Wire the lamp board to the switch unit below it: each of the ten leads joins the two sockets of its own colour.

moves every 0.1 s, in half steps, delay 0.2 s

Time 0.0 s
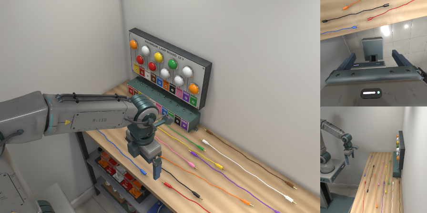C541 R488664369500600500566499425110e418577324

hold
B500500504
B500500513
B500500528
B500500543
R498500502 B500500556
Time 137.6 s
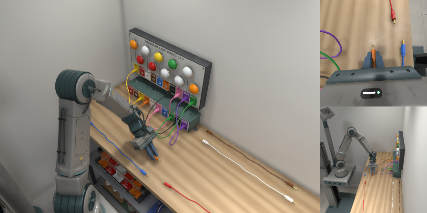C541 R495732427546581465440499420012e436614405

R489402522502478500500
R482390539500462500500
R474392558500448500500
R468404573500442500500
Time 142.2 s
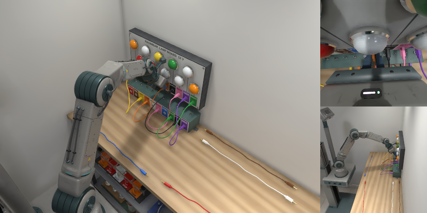C541 R505695508540581543574498433012e449618407

R500500500498500500500
R500500498498500502500
R500500498
hold
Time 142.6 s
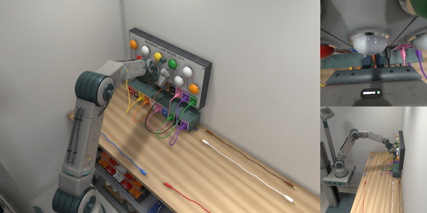C541 R505695508540581543574499433012e449618407

hold
R498500498498500500515
hold
R500500498
hold
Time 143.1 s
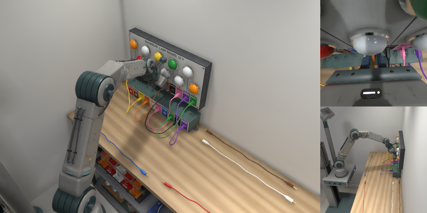C541 R505695508540582542574498433027e449618407

R498490489
R490470469
R494450440500492502500
R510442414495480505500
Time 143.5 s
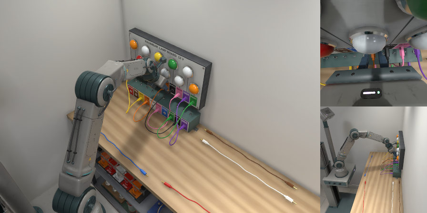C541 R505694507540582542574498433027e449617407

R535444401488468510500
R554450399481458512500
R565460403477452513500
R574468409475448513500
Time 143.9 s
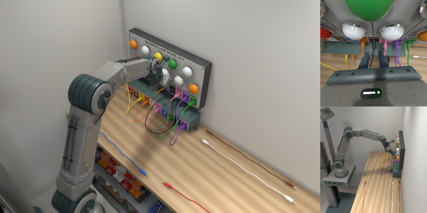C541 R508683490530585543584498445027e450610392

R581478415474446509500
R588488422476444507500
R593500428479442504500
R596512432484442501500
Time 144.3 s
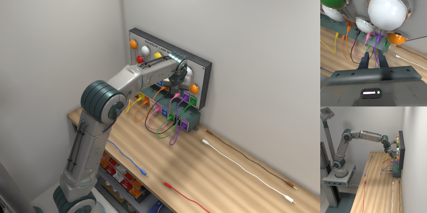C541 R522677471509594534598498478027e460610384

R597532439490442500500
R591554446496440499500
R581580456502440500500
R567598463506442501500
